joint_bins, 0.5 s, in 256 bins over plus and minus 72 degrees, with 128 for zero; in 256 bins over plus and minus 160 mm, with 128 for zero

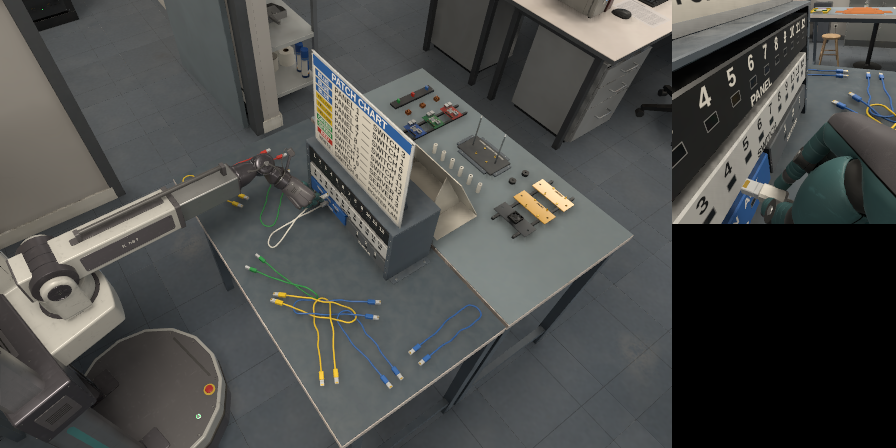R joints 10 87 171 -45 -60 121, 799 -249 137, 62 -12 -78, -23 -97 -3, 0, tips 17 38 123, 16 61 122, 7 33 70, -7 28 64, -17 31 56. Torso joints 704. Base. Camera 62 -990 1400, 44 40 -80, 67 -74 0

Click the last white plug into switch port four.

129 127 129 129 135 128 0 128 128 128 128 128 128 128 128 128 128 128 128 128 128 128 128 128 128 128
